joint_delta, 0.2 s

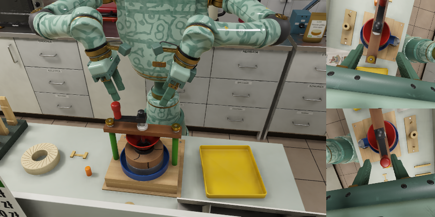R joints 81 27 -71 89 123 -109 5, 494 -77 360, 0 28 -96, 100 -1 -1, 45. L joints 82 31 -75 92 123 -94 -2, 485 66 358, 0 -41 -91, -100 0 1, 74. Torso joints 465. Base. Camera 1104 135 790, -78 -10 -62, -12 99 0

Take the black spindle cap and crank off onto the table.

R446470503472424548461500 L446450523455443572451471 B500500500
